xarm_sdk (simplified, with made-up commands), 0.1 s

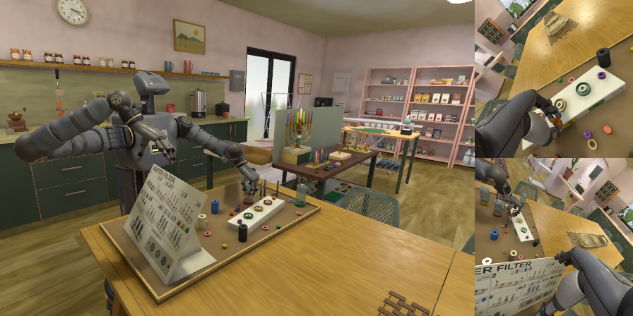R 446 -297 1115, 0 0 -100, 87 50 0, 96, tips 15 -12 123, 21 106 124, 4 106 125, -13 107 122, -28 104 102. L 581 133 870, -1 0 -100, -100 7 1, 10, tips 14 -32 124, 24 -57 126, 6 -58 125, -10 -42 57, -22 -41 51. Base. Camera 1123 -863 1361, -50 82 -27, 85 53 3
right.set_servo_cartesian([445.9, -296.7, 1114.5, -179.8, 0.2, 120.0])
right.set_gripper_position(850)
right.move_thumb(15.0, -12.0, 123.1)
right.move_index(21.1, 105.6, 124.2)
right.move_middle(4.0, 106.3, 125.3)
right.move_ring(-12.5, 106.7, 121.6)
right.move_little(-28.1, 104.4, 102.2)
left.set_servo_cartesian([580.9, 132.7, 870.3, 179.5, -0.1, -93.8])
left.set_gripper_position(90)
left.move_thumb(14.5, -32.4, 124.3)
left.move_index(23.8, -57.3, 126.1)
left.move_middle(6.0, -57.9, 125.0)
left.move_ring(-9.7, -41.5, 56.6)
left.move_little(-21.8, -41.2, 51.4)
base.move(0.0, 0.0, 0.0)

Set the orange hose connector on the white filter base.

left.set_servo_cartesian([607.2, 181.6, 873.1, 179.5, -0.1, -92.4])
left.set_gripper_position(0)
left.move_thumb(16.4, -44.4, 120.3)
left.move_index(22.4, -50.7, 123.8)
left.move_middle(6.0, -53.6, 123.2)
left.move_ring(-10.7, -42.2, 55.9)
left.move_little(-21.7, -41.8, 50.7)
